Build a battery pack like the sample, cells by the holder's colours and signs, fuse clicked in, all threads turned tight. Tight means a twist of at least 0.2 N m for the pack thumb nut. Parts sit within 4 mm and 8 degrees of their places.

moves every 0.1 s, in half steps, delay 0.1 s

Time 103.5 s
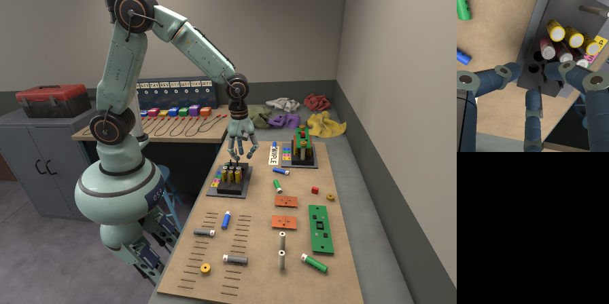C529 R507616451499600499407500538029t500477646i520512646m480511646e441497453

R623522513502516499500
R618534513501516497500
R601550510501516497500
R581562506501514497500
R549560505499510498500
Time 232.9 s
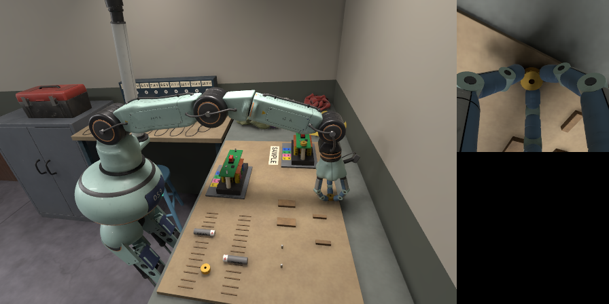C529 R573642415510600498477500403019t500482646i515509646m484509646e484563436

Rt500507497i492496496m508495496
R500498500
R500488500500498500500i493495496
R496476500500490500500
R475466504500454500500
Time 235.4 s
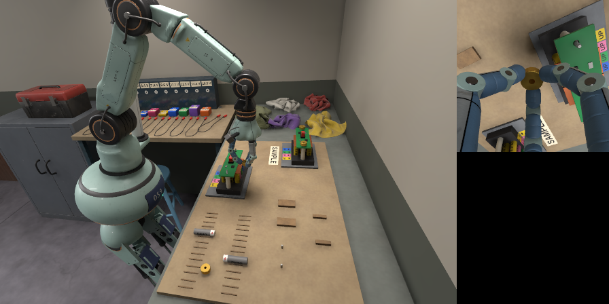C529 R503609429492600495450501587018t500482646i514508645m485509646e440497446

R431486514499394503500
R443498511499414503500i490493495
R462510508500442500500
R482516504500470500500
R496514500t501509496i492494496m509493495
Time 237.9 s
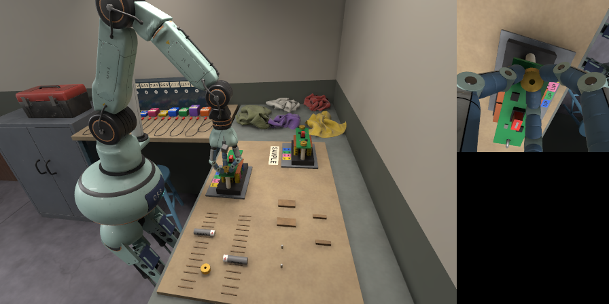C529 R488616431497600494410500543018t500482646i515508645m486509645e430492448

R500482500
R500476500t501510496i492494496m507493496
R500484500t501508497i494495497m506494497
Rt501508497
Rt501508496
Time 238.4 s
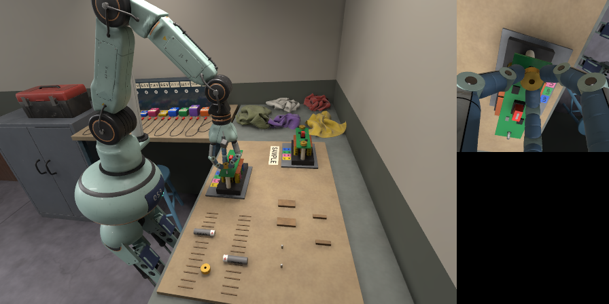C529 R488612431497600494410500543019t500482646i515508645m485509646e428490449

Rt501509496
hold
R500504504504502500500
R500508509507504501500
R500512504
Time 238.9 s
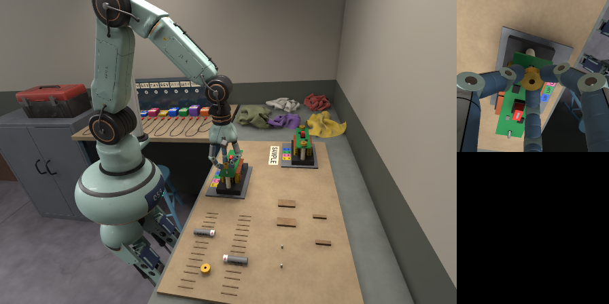C529 R488613431497600496410499544019t500482646i515508645m485509646e428490448

R501514502503502501500
R498514501
R500512500
R500514500
R500514500
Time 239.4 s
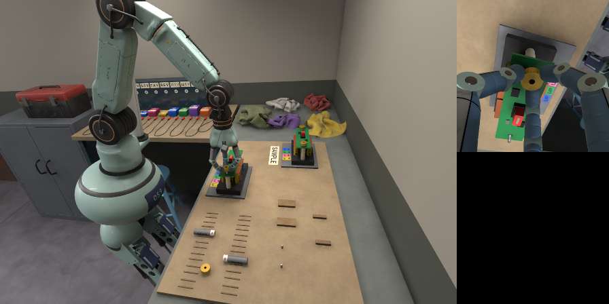C529 R489616432496600498411498545019t500482646i515508645m485509646e431492448

R500508500
hold
hold
R500502500500548500500
R500502500500598500500t501508497i495495498m507495496
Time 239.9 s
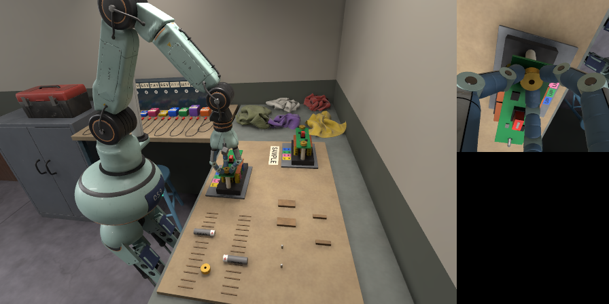C529 R489618432496600498413498549019t500482646i515508645m485509646e432492447

R500502500502616499500
R500502500502618499500t501509496i494494497m509494495
R499502498500618500500t501510496i492493496m509493495
R501502497501618502500t501510495m510492494
R501502497503618501500t501510495
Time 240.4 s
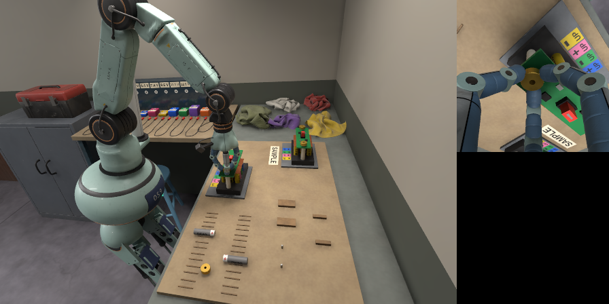C529 R489618432497600502502498600018t500482646i515508646m485510646e432492447

R499502498502618499500t501510496
R499502498500618500500
R499502498500618500500
R499502498500618500500
R499502498502618499500t501509496i491494496m508491495
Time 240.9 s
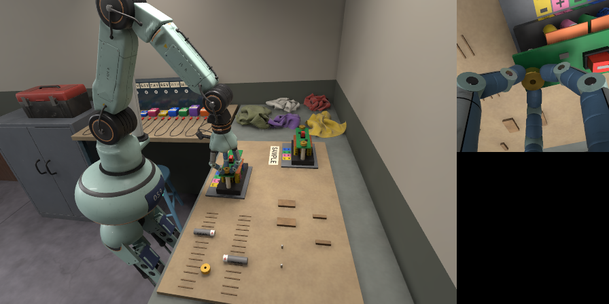C529 R489618432500600504590498543018t500483646i515508646m486510646e431492446

R499502498502616499500
R499502498500616500500
R499502498500618500500
R499502498502618499500
R499502498502618499500
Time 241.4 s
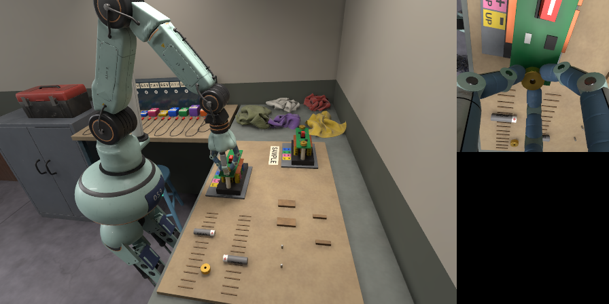C529 R489618432504600502579498439018t500482646i516508646m486510646e429491447

R499502498500616500500
R499502498500616500500
R497502499500618500500
R497502499501618502500
R498502501503618501500t501510495i490496495m507491495
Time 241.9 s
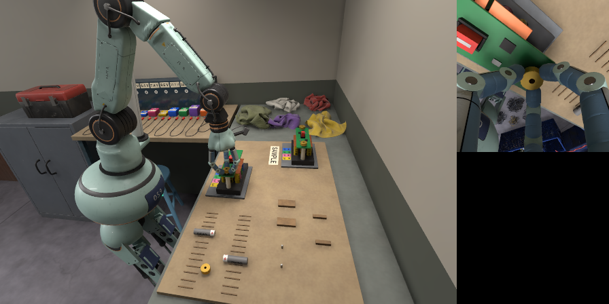C529 R489618432503600497481498402018t500482646i516507646m486509646e429491448

R498502501500618500500
R498502501500616500500t501508497i493497497m505493497
R500502500501616502500t500503499i498499499m502498499
R500502500503604501500t500499500i502500500m500501500
R500502500504532500500t500497500i504501501m498502500
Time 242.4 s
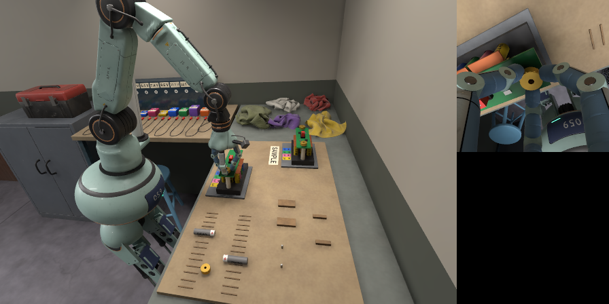C529 R488618432499600497402498479020t500480646i516508646m485509646e431492448

R501502497506450499500t500496500i504502501m497502500
R501502497504404498500i503502500
R502500499502386499500t500499500i503502500m497502500
R500500500500382500500i502502500m497501500
R500500500500382500500t500499500
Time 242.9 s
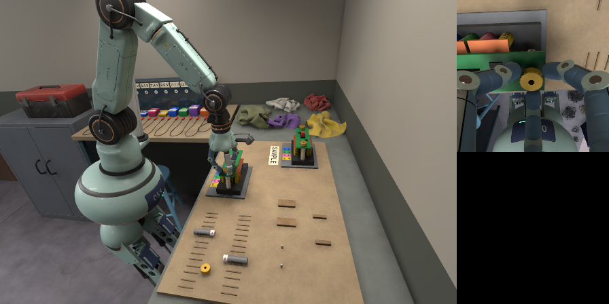C529 R489618432500600500438500422028t500477646i520510646m482511646e431492447

R500500500500380500500
R502500499499380498500i500501500
R502500499497382499500
R500500500498382501500
R500500500500380500500
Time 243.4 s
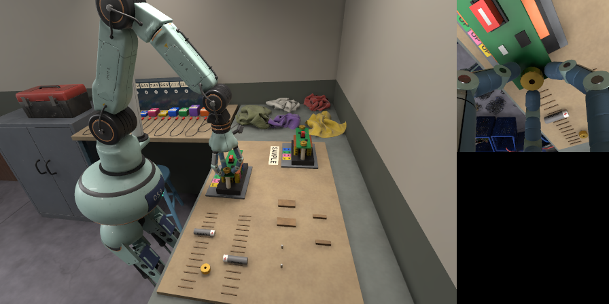C529 R489618432500600500543500410031t500476646i520511646m480512646e431492447

R500500500500380500500m499500500
R500500500498380501500
R501500502498380501500
R501500502500380500500
R500500500500380500500
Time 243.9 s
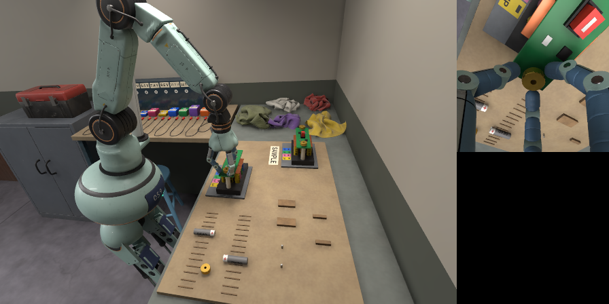C529 R489618432500600500600500500031t500476646i520512646m479512646e431492447

R500500500499380498500
R500500500499382498500
R498500501498382501500
R498500501498380501500
R500500500498380501500
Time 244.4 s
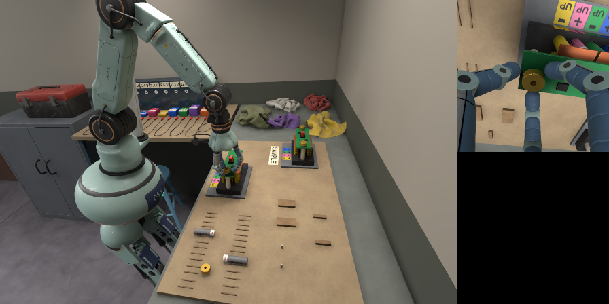C529 R489618432500600500543500590031t500476646i520512646m479512646e431492447

R500500500500382500500
R500500500500382500500
R500500500499382498500t500505500i496498500m504498500
R500500500499382498500
R497500499497388499500
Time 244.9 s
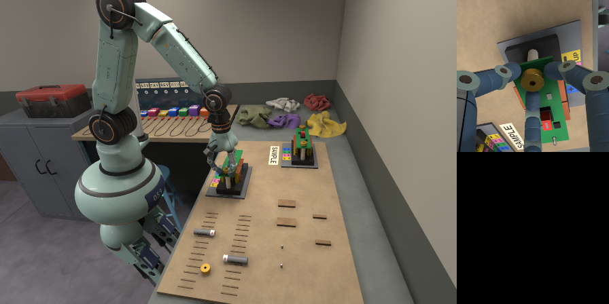C529 R489618432500600500438500578028t500478646i519511646m481511646e431492447

R499500498498430501500t500505500i496498500m504498500
R500500500500474500500t500505500i496498500m504498500
Rt500501500i499500500m501500500
Rt500503498i496498498m505497498
R498500501500506500500t500506496i492495495m509495495
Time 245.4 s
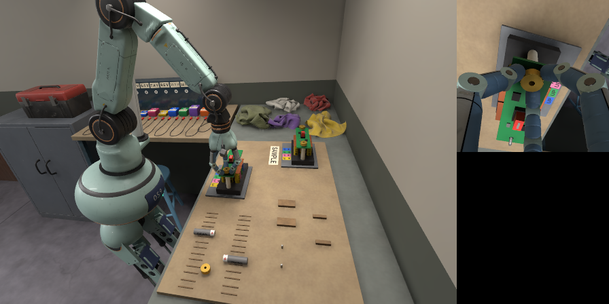C529 R489618432500600500411500545021t500481647i516509647m483510647e431492447

R500500500500526500500t500508496i490494495m511494494
R501500502500548500500t500508496i491495495
R501500502500558500500m509493495
R501500502500562500500
R501500502503584501500
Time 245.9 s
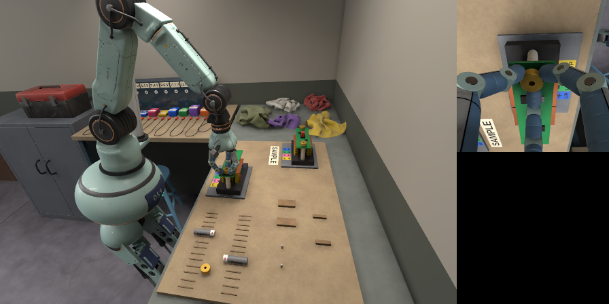C529 R489618432500600500433500574019t500482646i515508646m485510646e431492447

R500500500503606501500
R500500500500616500500i492497496m506493496
R500498500500620500500t500508497i491496496m508492496
R502498499500620500500t500509496i490495495m509491494
R502500499502618499500
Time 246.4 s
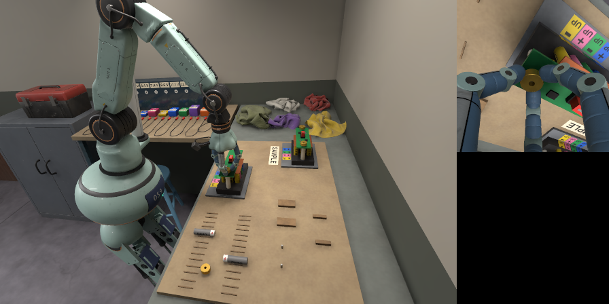C529 R489618432500600500528500596019t500482646i514508646m485510646e431492447

R502500499502618499500
R501500497503620501500m509491495
R501500497501618502500
R499500498500618500500
R499500498500620500500
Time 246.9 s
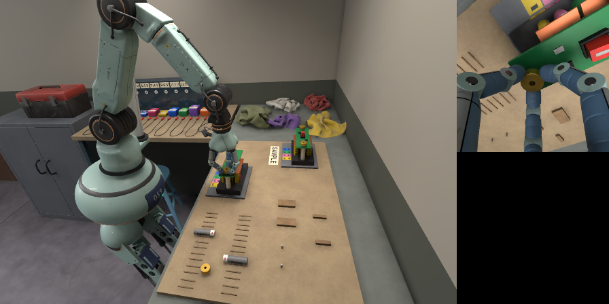C529 R489619432500600500598500517018t500482646i515508646m485509646e431492447

R499500498502620499500
R499500498502620499500
R497500499500618500500
R497500499501620502500
R497500499503620501500m508490495
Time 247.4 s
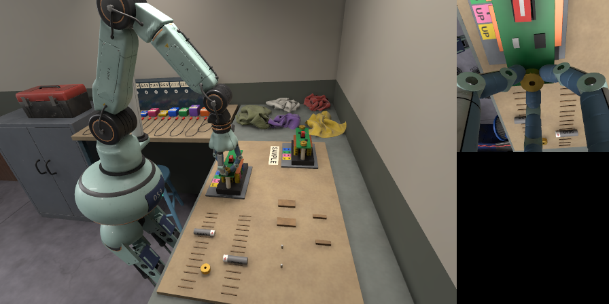C529 R489619432500600500558500419018t500482646i515508646m485509646e431492447

R497500499502618499500
R497500499500620500500
R496500500500618500500
R496500502500620500500
R496500502503620501500
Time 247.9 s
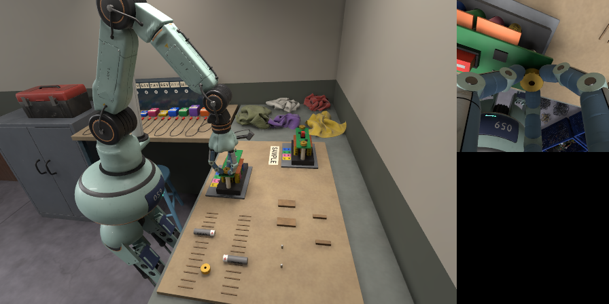C529 R489619432500600500453500412018t500482646i515508646m485509646e431492447

R498500501503620501500t500507497i492497496m506493496
R498500501500620500500t500502499i497499499m502498499
R499500503500604500500t500499500i501501500m499501500
R499500503500520500500t500497500i503502500m497501500
R500500500500430500500t500496500i503502500m496501500
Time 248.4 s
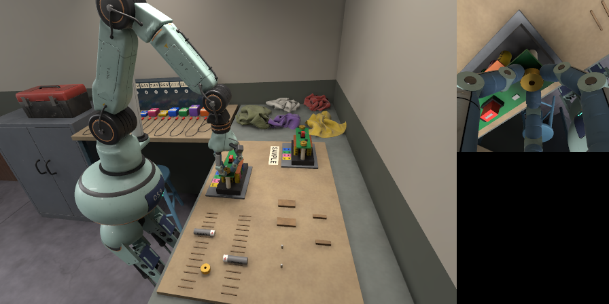C529 R489619432500600500401500485022t500480646i516509646m484510646e431492447

R500500500498390501500m497501500
R500500500498380501500t500499500
R500500500500382500500t500499500i502501500m499501500
R502500499500380500500m498501500
R502500499500380500500
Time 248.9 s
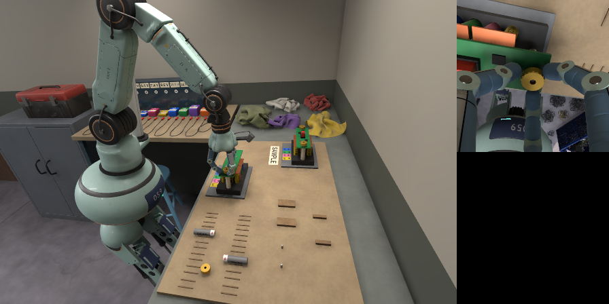C529 R489619432500600500456500410028t500477646i519510646m481511646e431492447

R500500500500380500500i501501501
R500500500499382498500m499500501
R500500500499382498500
R500500500498380501500
R502500499498380501500
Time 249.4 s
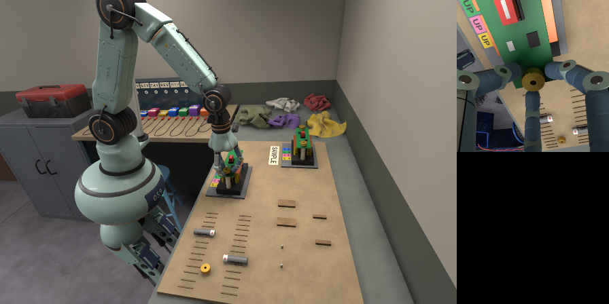C529 R489619432500600500571500429031t500477646i521512647m479512647e431492447

R502500499500382500500
R500500500500380500500
R498500501498380501500
R499500503498380501500
R501500502500382500500
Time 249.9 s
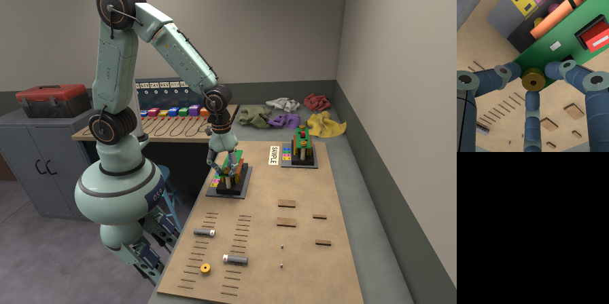C529 R489619432500600500598500522031t500477646i520512647m479512647e431492447

R500500500500380500500
R500500500499380498500
R500500500499382498500
R498500501498380501500
R498500501498382501500
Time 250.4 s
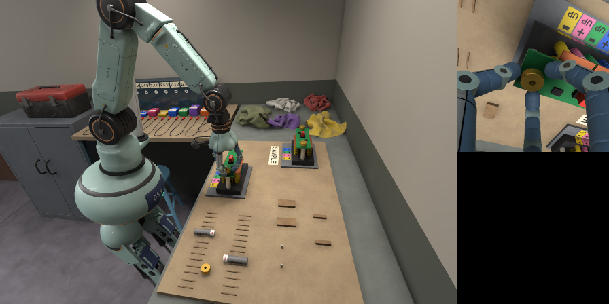C529 R489619432500600500522500598031t500477646i520512647m479512647e431492447

R500500500500382500500
R499500498500382500500t500504501i495497500m505497500
R499500498499380498500
R500500500499388498500t500505500i495497500m505497500
R500500500498430501500t500506500i495498500m505498500
